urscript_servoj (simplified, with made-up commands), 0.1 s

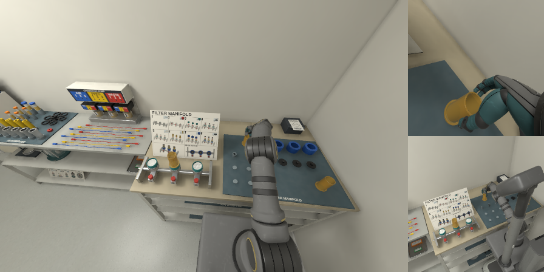R joints -8 59 -30 68 65 33 -57, 669 -56 890, 0 0 -100, 99 12 0, 57, tips 13 4 104, 18 75 105, 3 74 105. Torso joints 578. Base. Camera 20 168 1550, 68 8 -73, 11 -99 0
servoj([-0.1441, 1.0372, -0.5247, 1.1830, 1.1417, 0.5714, -0.9911])
rq_move(73)
set_thumb([0.013, 0.004, 0.104])
set_index([0.018, 0.075, 0.105])
set_middle([0.003, 0.074, 0.105])
set_torso([0.578])
set_base([0.000, 0.000, 0.0000])

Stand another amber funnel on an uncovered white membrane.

servoj([-0.1360, 1.0783, -0.5118, 1.1739, 1.1889, 0.5459, -1.0345])
rq_move(72)
